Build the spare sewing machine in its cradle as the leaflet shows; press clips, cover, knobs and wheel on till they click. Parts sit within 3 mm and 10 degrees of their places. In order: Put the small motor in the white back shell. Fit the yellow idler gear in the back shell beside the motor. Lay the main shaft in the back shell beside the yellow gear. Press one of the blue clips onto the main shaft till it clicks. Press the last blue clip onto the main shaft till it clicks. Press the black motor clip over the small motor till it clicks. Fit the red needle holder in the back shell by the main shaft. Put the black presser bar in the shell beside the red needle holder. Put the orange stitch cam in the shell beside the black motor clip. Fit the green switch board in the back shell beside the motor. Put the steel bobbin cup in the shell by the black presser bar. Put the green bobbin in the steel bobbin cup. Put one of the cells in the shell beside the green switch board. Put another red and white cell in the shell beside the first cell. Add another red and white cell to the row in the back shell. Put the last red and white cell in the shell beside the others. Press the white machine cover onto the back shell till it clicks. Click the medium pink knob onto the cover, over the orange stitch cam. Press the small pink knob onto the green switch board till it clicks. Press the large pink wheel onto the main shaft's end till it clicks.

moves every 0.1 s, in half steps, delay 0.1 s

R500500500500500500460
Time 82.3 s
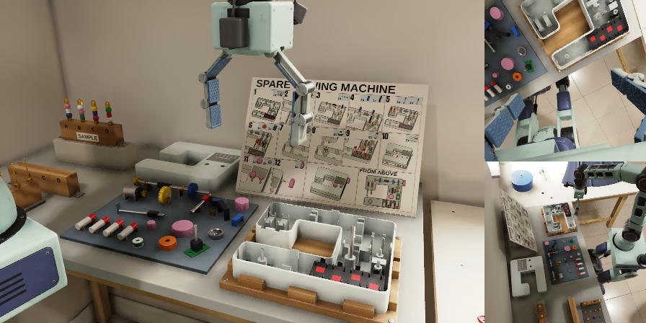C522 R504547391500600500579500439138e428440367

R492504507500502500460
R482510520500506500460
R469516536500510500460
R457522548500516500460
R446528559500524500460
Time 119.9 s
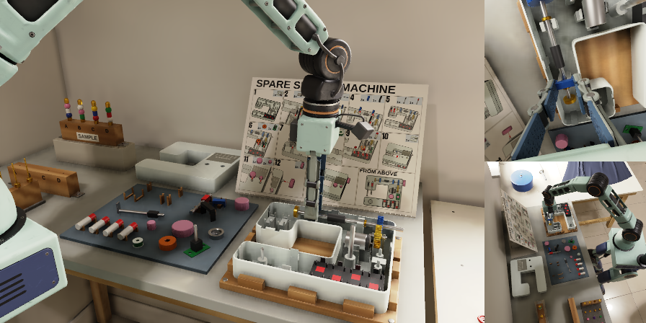C522 R535594424498600501462501408029e472471394

hold
hold
hold
hold
R500484500501498502500
R498470501501492502500
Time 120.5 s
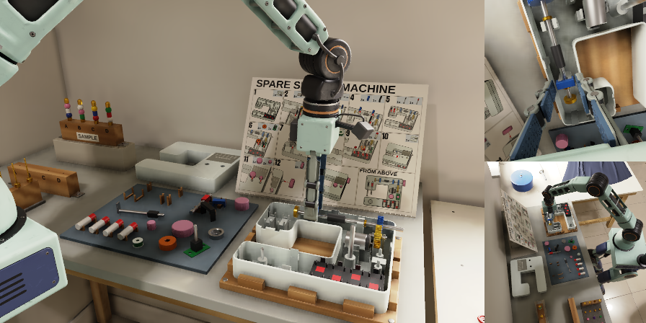C522 R535594424498600501462500407037e471471393

R491466506502474504500
R483474511501454508480
R479480517500438511500
R474486521499430513500e516510491
R472492520497428514500
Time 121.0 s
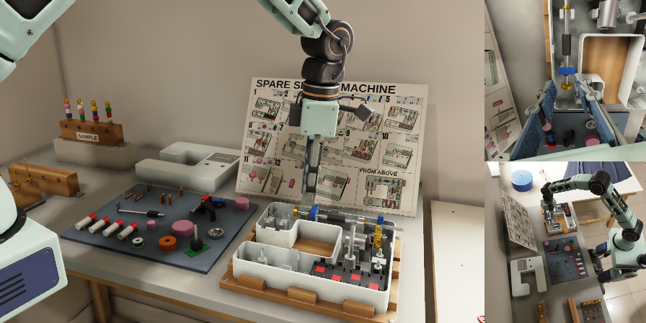C522 R531586427491600500500500400024e472470390

R470496523495428513500
R469498524495428513500
R467500524492428512500
R467502524491428510500
R468502526491428510500
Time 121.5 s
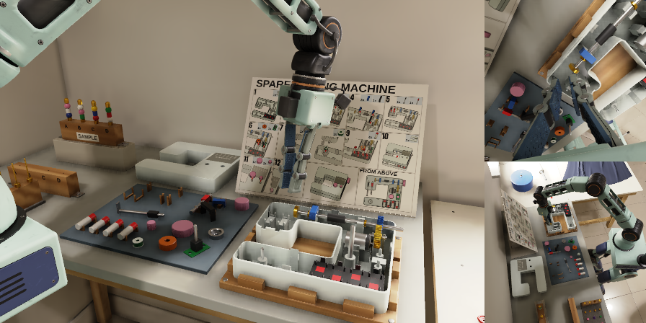C522 R522585434484598485564499423017e474474396

R467504524489428509500
R467504524487430505500
R463504526488428503500
R462506524488428503500
R462506524486428502500
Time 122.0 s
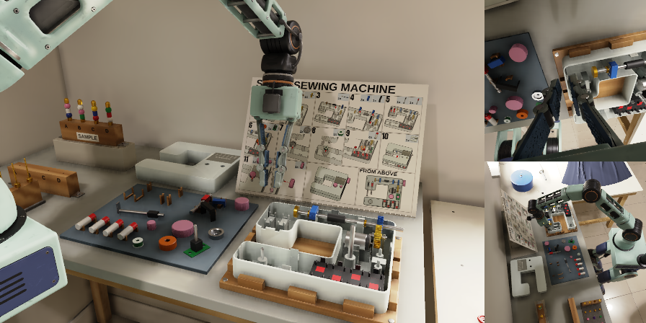C522 R512586441497594465599499490017e468475405

R463506526487428501500
R460506525488428498500
R460506523488428496500e463480515
R458506524489428494500e463480511
R458508524489430494500
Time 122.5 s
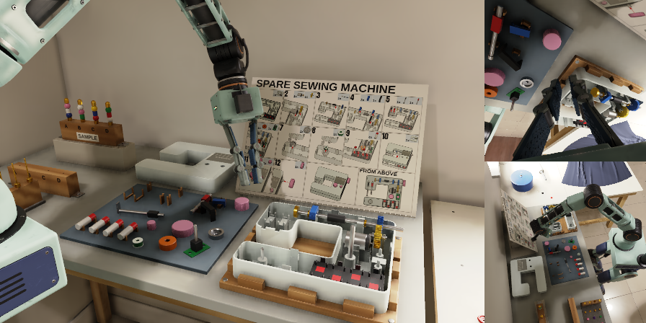C522 R502588447522589461586500550017e458471410

R453510523491428493500
R453512523493428492500
R452514524494432491500
R452516526496438491500
R456516524497456493500
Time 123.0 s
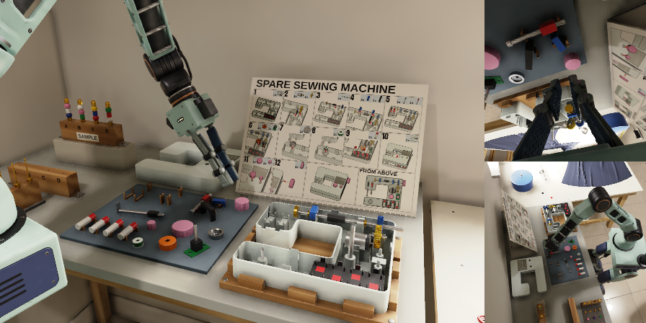C522 R488592455553583482530501595017e446464412

R465514521498476496500
R479512513500490500500
hold
hold
R500500500500500500500
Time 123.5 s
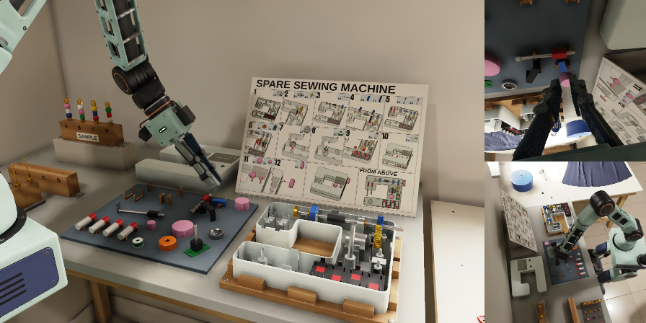C522 R483594457556582488519501598017e443464414

hold
R500502500
R500518500498498501500
R498534501
R498536501
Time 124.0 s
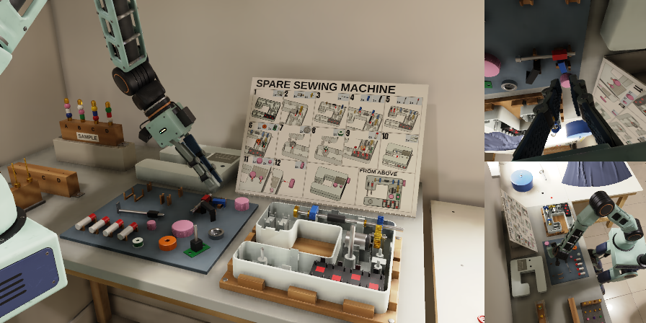C522 R483596458556582488518502598017e444467416

R499530498
R501520497
R500512500
R500506500
hold
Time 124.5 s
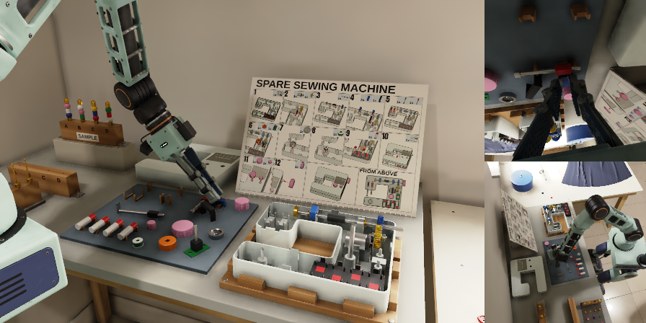C522 R483603457556582488519502598017e444470419

R500502500
R500500500501500502483
hold
R500500500500500500500
hold
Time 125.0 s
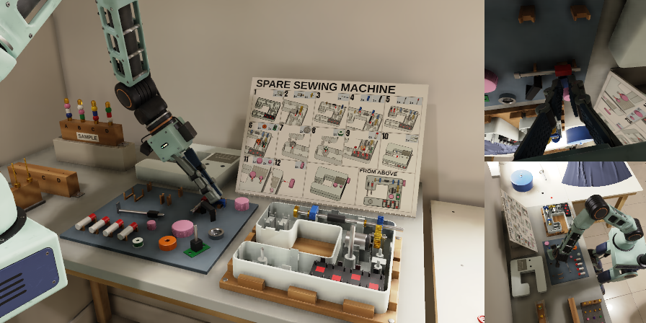C522 R483603457555583488518502598011e444470419

hold
hold
hold
hold
R500486500500502500500
R502470499500506500500
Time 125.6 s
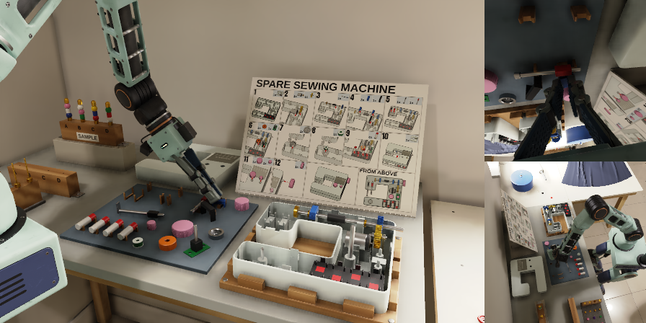C522 R483602457555582488519502598011e444469419

R511460495500524500500
R520456492500544500500
R530464488500562500500
R538472482502572499500e537528506
R544480480502576499500
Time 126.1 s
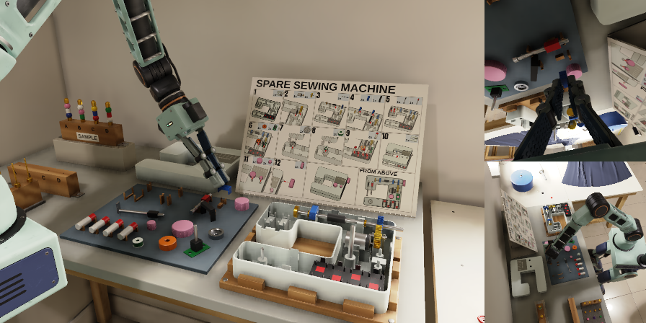C522 R489591455545583465560501580011e449471417

R544484480503576501500
R544488480503576501500
R543492478500576500500
R541492479500576500500
R542492481502574499500
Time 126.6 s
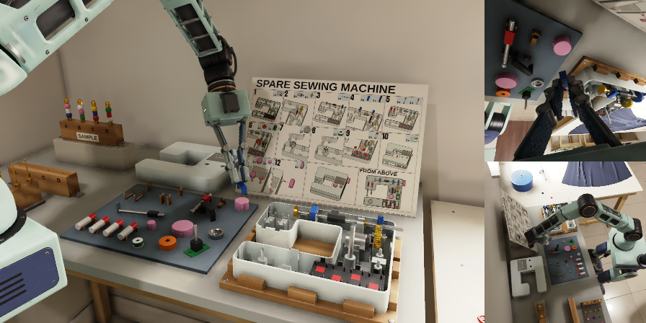C522 R501588449509583445598501519011e461484419

R541492479502574499500
R540494477502576499500
R538496478500576500500
R538494476500576500500
R538496476502576499500
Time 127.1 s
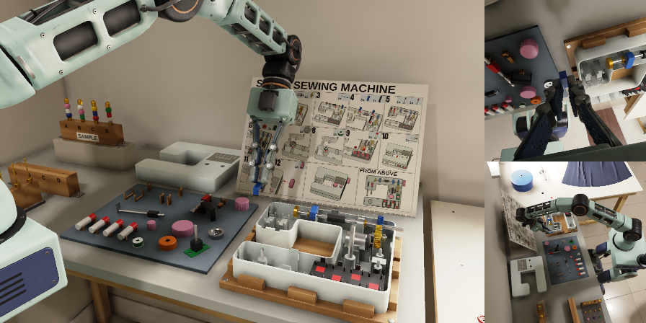C522 R511586443471584453586501449011e475497415

R538496476502576499500
R536496477501576502500
R533496476501576502500
R534496473502576499500
R532496474502576499500
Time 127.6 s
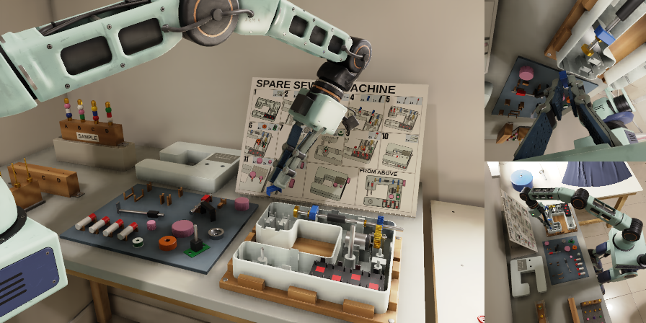C522 R521585437448584485530501405011e487502401

R531496475500576500500e520464427
R531494475500576500500e515456425
R531494475502576499500e504446429
R531496475502576499500
R531496475502576499500
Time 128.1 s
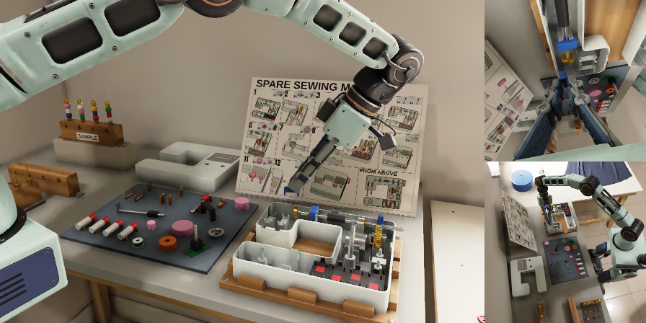C522 R530584430451584525457502410011e489489382

R531496475502574499500
R531494475501576502500
R531496475501576502500
R532496474502576499500
R533494476502574499500
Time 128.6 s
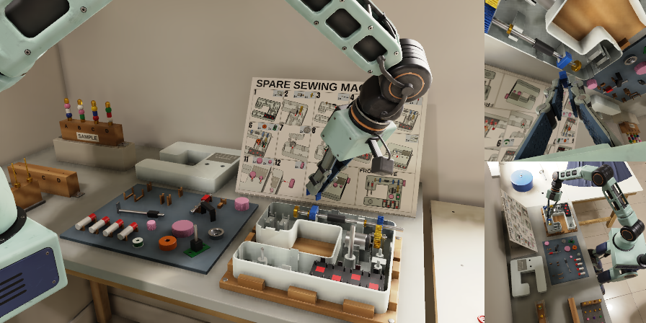C522 R539583423480583553408502461011e482474369

R536496472500574500500
R539498473500574500500
R541498473500572500500
R543500472500566500500
R541506474500546500500
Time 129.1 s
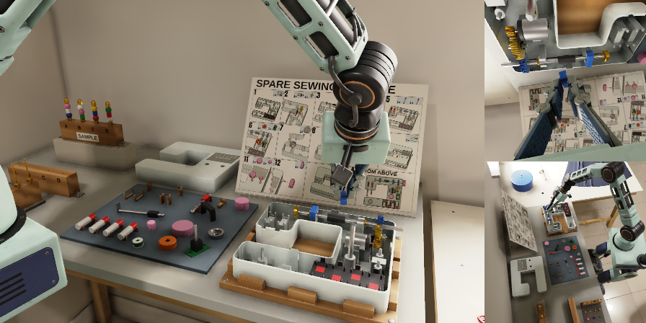C522 R550582415518582554404501529011e474464366

R535512479500522500500
R521508489500508500500
hold
hold
hold
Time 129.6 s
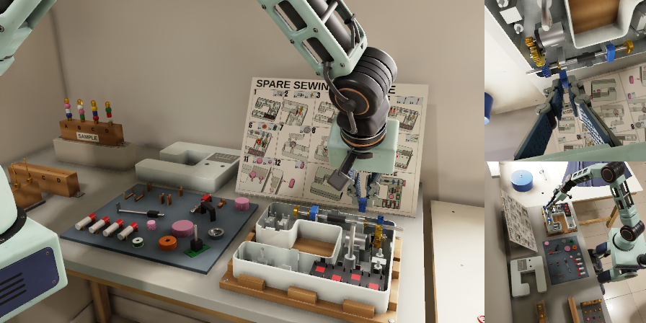C522 R554583412523582552408501539011e475465366

R501524502
R501542502
R501538502502500499500
R500520500
R499514498
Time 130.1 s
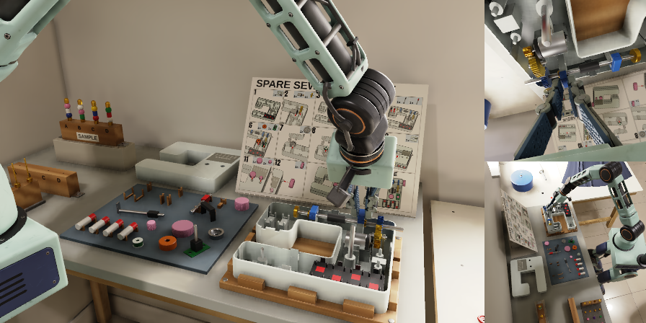C522 R555591412524582552408501539011e478469365

R500512500
R501508502
hold
hold
R500504500500500500510
R500504500500500500508
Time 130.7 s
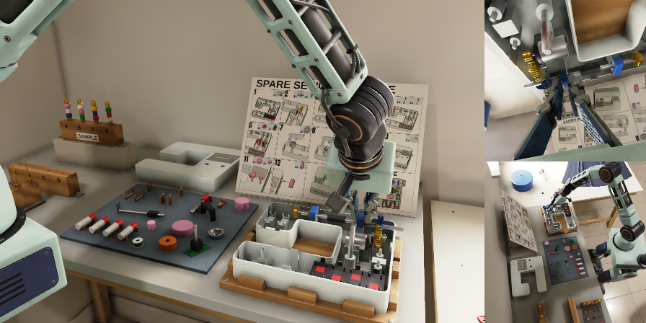C522 R554592412524582552408501539011e479469364

hold
hold
hold
hold
R502490504485500506500
R503480507471500514500
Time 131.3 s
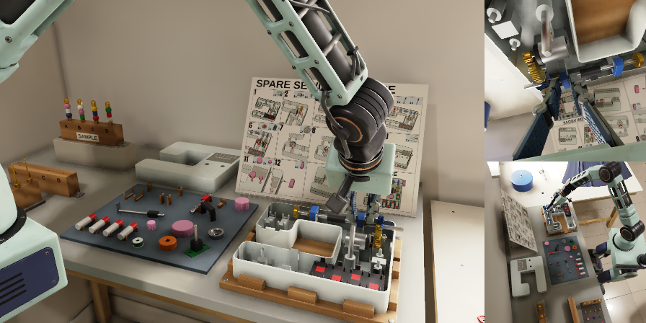C522 R554592412523583551408501539019e478469368

R503482514458500519500
R505494511446500522500
R507500512443502523500
R506500510446502520481
R504500505464502513500
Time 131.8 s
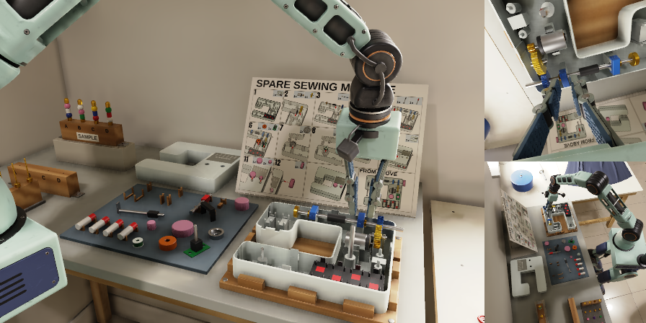C522 R556589415503600506408500539016e476479398

hold
hold
hold
R501512502
R500524500
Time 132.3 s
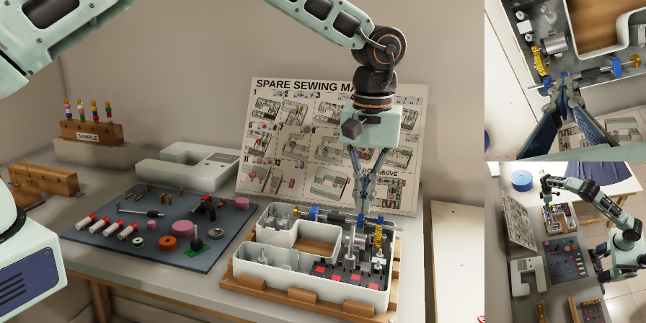C522 R556590415501600501408501539000e476482401

R500526500
R500520500
R501526502
R501532502
hold
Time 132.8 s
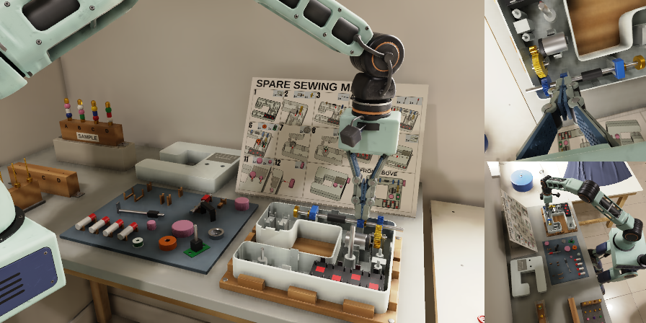C522 R556592415502600501408501539000e477483401

hold
R500514500
R498492501500498500500
R487464505500492500500
R470440512500484500500
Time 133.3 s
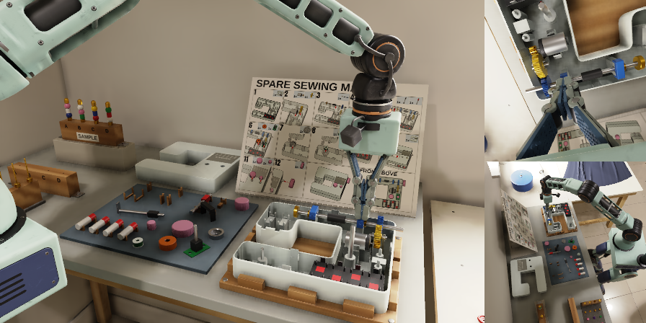C522 R556591415501600501408501538000e475481401

R438450523500472500500
R410476534500462500524
R397494540500458500500
R396502540498456501500
R396508540499456503500
